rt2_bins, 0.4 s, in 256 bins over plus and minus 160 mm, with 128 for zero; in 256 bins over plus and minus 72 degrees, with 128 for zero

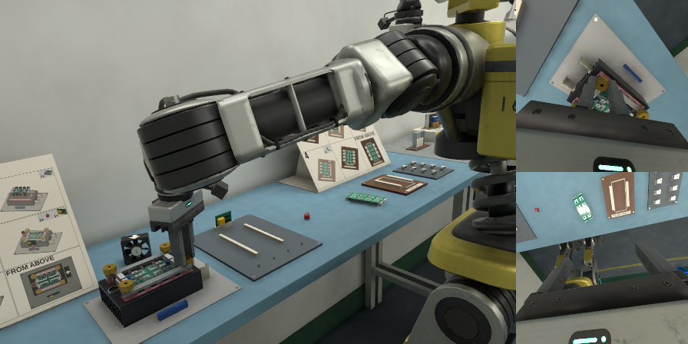R 298 -286 362, 0 0 -100, 0 -100 0, 110. L 368 399 79, 0 0 -100, -46 89 0, 23. Base. Camera -232 709 428, 73 -62 -28, -66 -75 -7

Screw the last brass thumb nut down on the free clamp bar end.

0 128 128 128 128 128 128 0 127 128 128 128 127 37 230 128 128 128
